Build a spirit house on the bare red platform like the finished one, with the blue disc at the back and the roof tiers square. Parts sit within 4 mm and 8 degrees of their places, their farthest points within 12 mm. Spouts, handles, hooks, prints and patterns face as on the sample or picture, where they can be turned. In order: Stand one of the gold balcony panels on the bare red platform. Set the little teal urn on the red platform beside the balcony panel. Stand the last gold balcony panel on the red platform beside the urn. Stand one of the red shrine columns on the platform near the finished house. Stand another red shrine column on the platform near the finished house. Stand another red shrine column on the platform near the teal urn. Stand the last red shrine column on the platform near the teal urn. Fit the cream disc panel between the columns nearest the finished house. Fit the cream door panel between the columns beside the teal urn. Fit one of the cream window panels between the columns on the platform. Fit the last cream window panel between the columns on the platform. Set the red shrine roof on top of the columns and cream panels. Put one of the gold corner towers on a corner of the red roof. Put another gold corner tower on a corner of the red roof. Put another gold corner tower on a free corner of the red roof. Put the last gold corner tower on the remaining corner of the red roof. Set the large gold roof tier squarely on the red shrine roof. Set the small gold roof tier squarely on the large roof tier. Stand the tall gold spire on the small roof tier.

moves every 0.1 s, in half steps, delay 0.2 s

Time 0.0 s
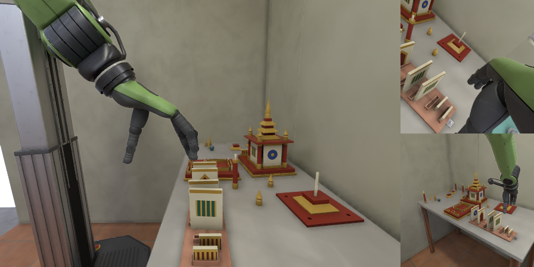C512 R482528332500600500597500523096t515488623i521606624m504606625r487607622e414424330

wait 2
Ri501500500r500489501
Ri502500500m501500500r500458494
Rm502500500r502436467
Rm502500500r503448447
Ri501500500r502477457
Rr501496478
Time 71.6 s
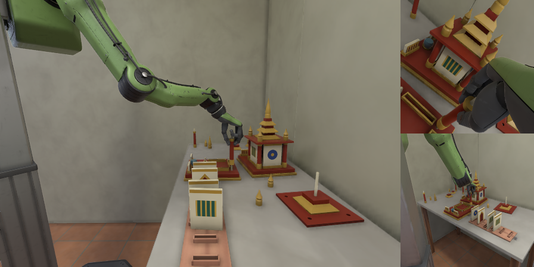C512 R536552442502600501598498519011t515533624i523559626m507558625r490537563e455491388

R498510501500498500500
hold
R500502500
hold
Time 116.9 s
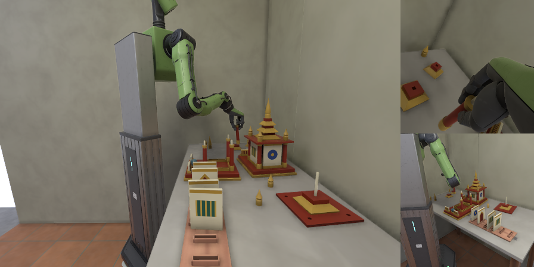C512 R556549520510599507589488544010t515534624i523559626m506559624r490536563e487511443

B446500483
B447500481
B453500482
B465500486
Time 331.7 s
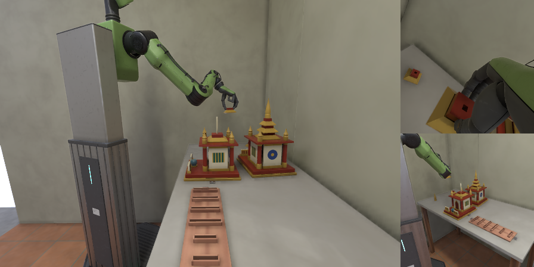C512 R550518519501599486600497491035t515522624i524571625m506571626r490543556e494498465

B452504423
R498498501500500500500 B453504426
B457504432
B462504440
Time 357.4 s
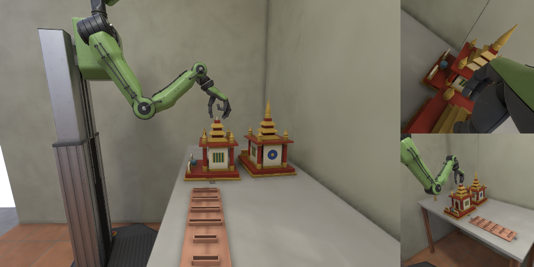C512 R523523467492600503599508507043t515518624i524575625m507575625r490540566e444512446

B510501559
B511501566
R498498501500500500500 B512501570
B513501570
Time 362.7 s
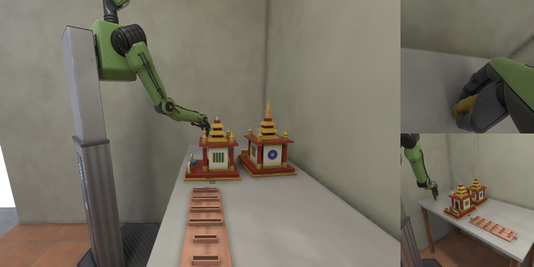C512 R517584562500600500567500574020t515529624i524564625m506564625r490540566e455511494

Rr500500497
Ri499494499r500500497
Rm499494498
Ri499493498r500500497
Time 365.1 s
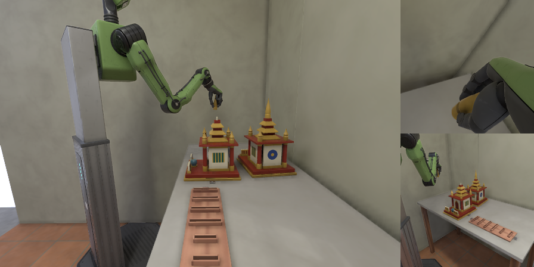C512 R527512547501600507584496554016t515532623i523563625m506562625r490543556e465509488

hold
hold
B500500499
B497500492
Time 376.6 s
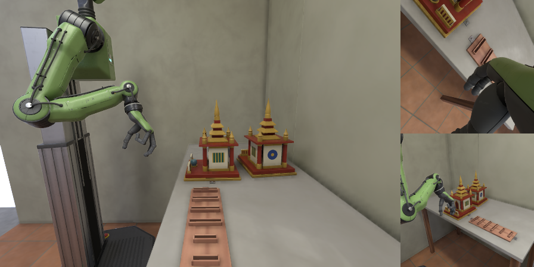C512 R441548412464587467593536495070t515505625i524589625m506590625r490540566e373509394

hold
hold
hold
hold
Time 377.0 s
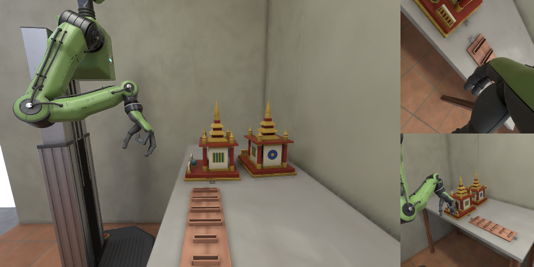C512 R441548412464587467593536495070t515505625i524589625m506590625r490540566e373509394

hold
hold
hold
hold
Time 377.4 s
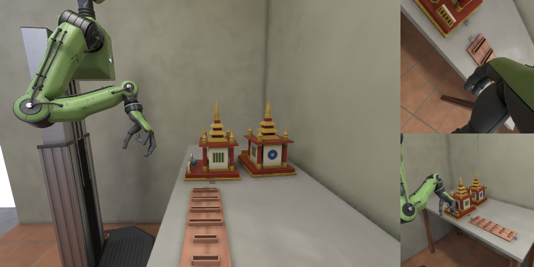C512 R441548412464587467593536495070t515505625i524589625m506590625r490540566e373509394

done
